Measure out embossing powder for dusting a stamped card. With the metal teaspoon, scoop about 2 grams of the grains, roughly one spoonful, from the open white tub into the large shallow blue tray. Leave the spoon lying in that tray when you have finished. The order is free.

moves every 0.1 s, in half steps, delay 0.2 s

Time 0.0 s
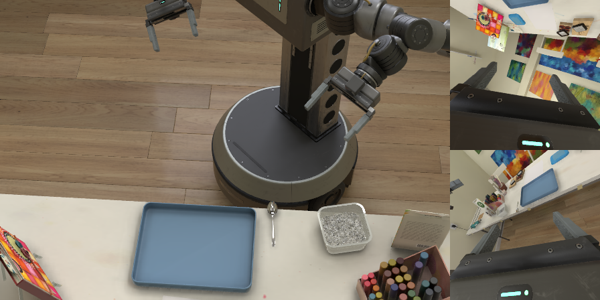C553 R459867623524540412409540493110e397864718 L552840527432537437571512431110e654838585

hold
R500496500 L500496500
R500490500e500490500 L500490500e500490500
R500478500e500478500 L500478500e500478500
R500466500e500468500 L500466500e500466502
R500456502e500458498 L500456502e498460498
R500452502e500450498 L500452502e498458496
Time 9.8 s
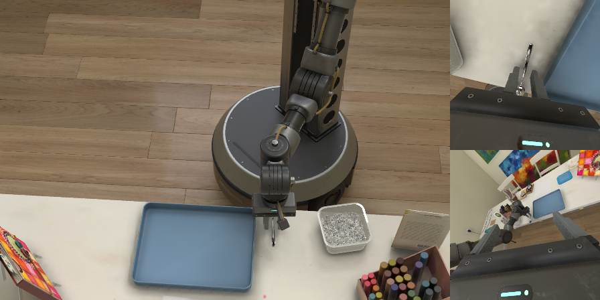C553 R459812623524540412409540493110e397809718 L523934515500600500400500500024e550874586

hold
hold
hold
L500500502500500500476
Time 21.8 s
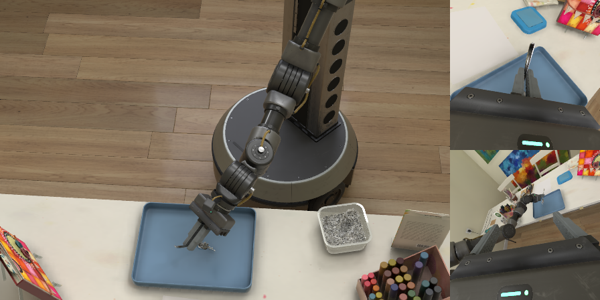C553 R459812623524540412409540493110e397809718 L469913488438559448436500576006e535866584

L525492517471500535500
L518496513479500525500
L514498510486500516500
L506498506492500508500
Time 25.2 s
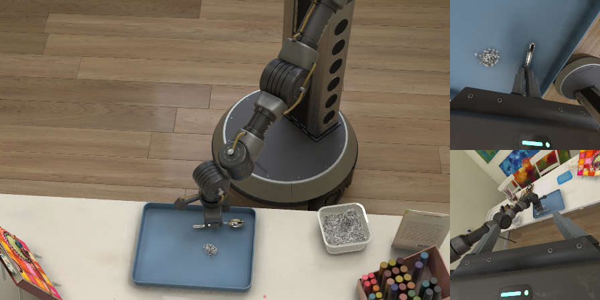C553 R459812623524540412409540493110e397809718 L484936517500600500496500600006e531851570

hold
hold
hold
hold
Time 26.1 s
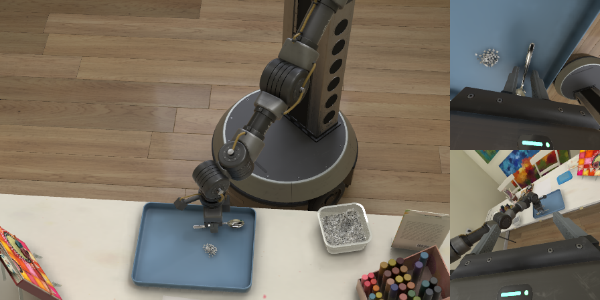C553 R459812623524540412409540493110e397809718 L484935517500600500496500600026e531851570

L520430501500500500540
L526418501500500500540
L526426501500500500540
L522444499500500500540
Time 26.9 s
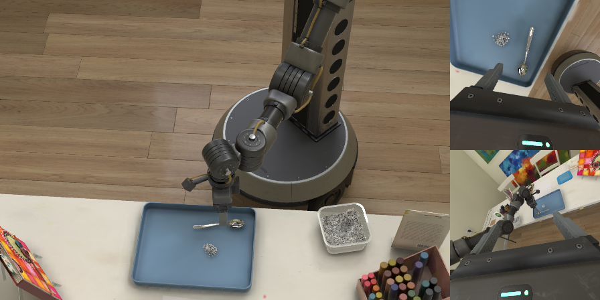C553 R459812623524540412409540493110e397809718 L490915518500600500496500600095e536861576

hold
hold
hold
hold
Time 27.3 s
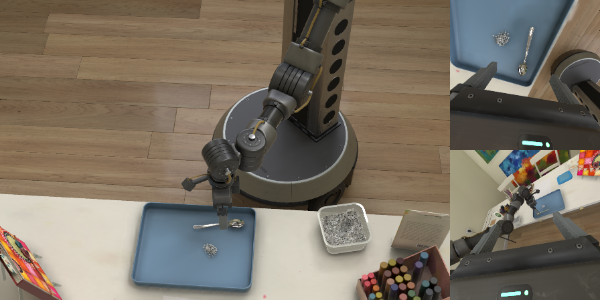C553 R459812623524540412409540493110e397809718 L490914518500600500496500600110e536861576

hold
hold
hold
hold
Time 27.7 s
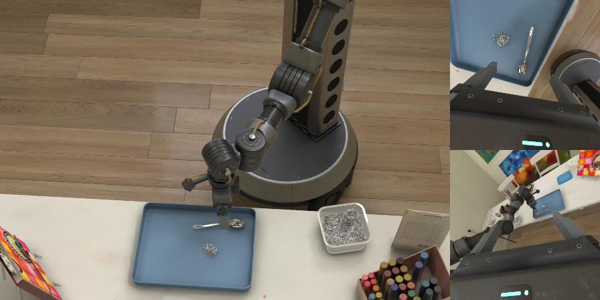C553 R459812623524540412409540493110e397809718 L490915518500600500496500600110e536861576

hold
hold
hold
hold
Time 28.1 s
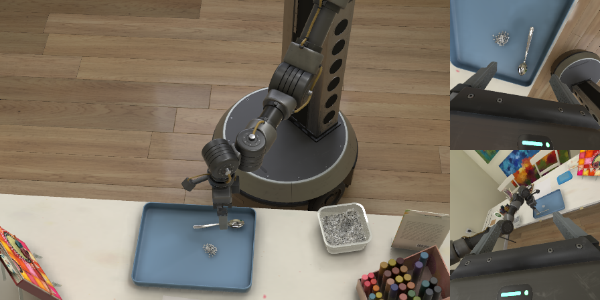C553 R459812623524540412409540493110e397809718 L490914518500600500496500600110e536861576

done
